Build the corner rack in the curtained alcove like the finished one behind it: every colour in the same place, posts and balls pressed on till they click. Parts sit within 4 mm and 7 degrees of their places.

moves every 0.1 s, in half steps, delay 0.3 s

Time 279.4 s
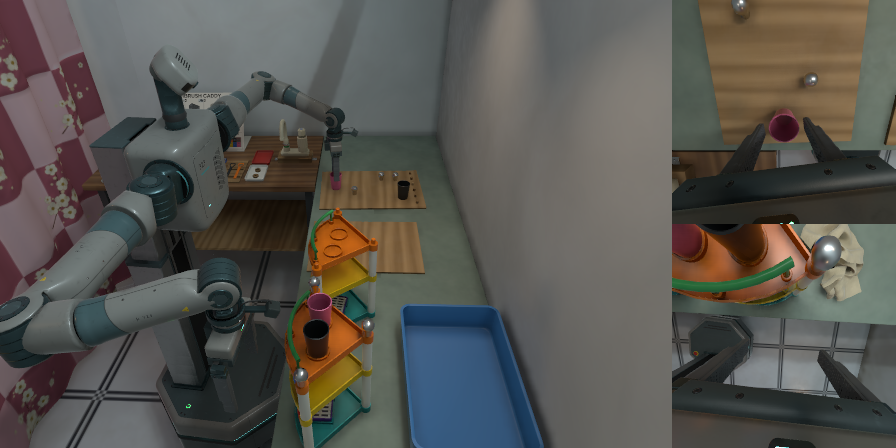C536 R444700382500600500487500401128e361646370 L490745669500600500510500401071e414652700

hold
L498498499500500500479
hold
hold
hold
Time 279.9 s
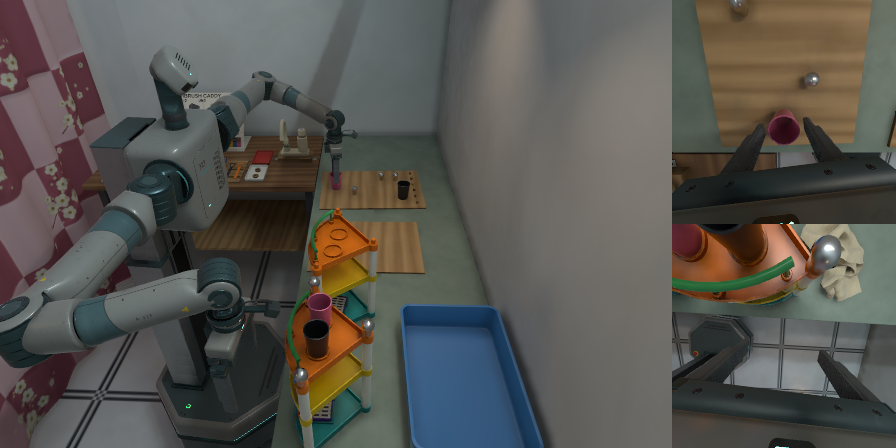C536 R444700382500600500487500401128e361646370 L490746669500600500510500401068e415652700

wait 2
L498470501
L499440498
L500404479
L498384456
L499382427
L500392402
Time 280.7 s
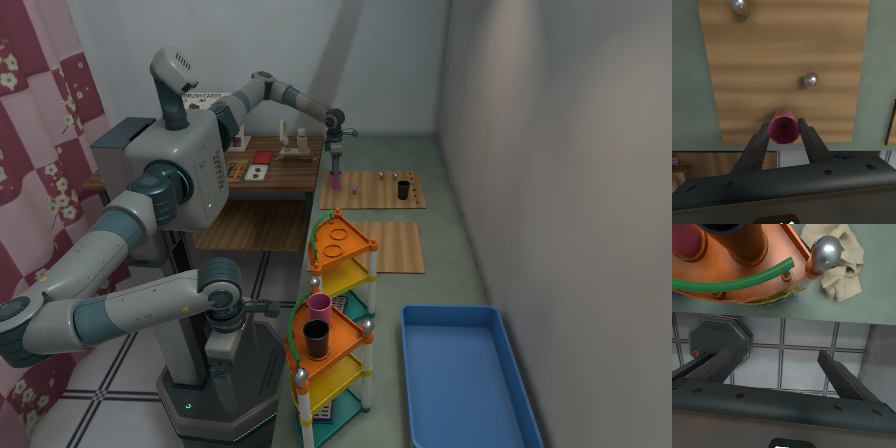C536 R444700382500600500487500401128e361646370 L490743669500600500510500401052e414652700

L501406384500502500500
L500418371
L500426365499502502500
L499432362499502502500
L499436360e604444458
